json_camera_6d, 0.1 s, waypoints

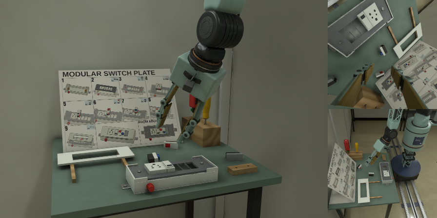R 25 59 913, -33 74 58, -79 -55 26, 69. Camera 344, 1 -98 -20
{"arm": {"position": [0.025, 0.059, 0.913], "rotation": [-0.514, 0.377, -0.770, -0.793, -0.551, 0.259], "gripper": 0.069}}

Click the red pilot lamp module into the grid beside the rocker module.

{"arm": {"position": [0.024, 0.060, 0.924], "rotation": [-0.492, 0.461, -0.738, -0.829, -0.508, 0.235], "gripper": 0.069}}
